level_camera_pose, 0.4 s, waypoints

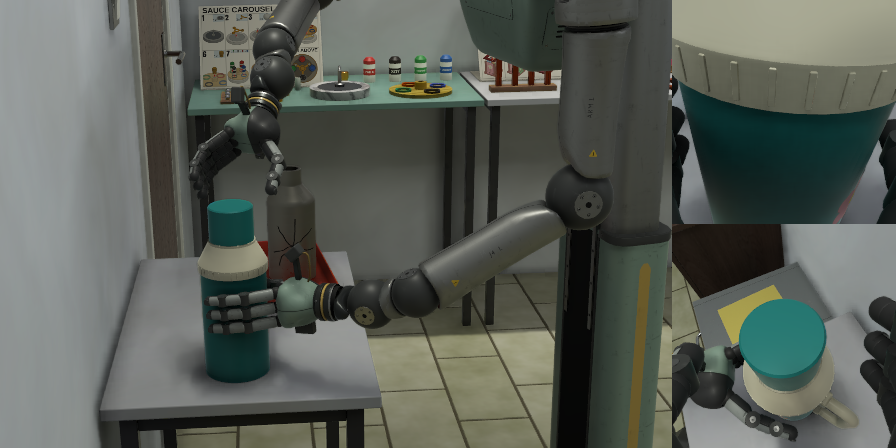R -169 489 1690, -23 57 -78, -96 1 29, 106, tips 0 -63 145, 23 61 147, 0 61 147, -23 61 147. L -171 673 1659, -93 9 36, 37 0 93, 126, tips 0 73 145, 23 -74 147, 0 -73 146, -23 -74 147. Base. Camera 801, -1 31 95, 100 2 0
R458622672477557422404501529106t500500500i500500500m500500500r500500500 L457668665407509536537500593126t500500500i500500500m500500500r500500500 B500500500

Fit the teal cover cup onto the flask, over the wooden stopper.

R462610685477558422404501529110t500499500i500502500m500502500r500503500 L478664657407510535535500594126t500503499m500499500
